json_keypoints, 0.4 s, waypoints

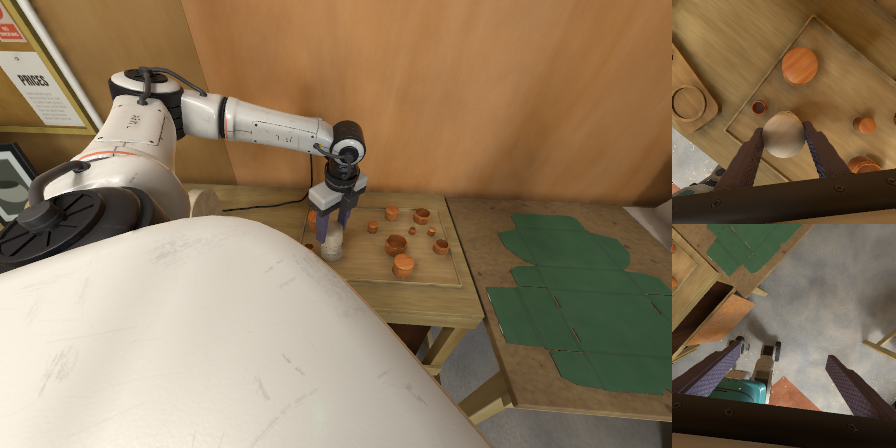R 389 -206 1276, 0 0 -100, 0 -100 0, 128. L 365 471 876, -3 17 -98, 99 17 -1, 58. Base. Head 57 44. Camera 115 69 1357, 40 60 -69, 84 -55 0
{"right": {"points": [389.3, -206.3, 1396.4, 389.5, -132.2, 1276.4, 389.2, -280.2, 1276.3]}, "left": {"points": [369.0, 450.6, 993.9, 403.4, 477.8, 875.5, 326.4, 464.9, 875.9]}, "base": [0.0, 0.0, 0.000], "head": [0.990, 0.767]}

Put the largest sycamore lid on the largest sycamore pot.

{"right": {"points": [389.5, -206.2, 1396.3, 389.6, -132.1, 1276.4, 389.3, -280.1, 1276.2]}, "left": {"points": [369.5, 450.2, 973.1, 398.9, 476.2, 854.9, 332.6, 465.1, 855.1]}, "base": [0.1, 0.0, 0.000]}
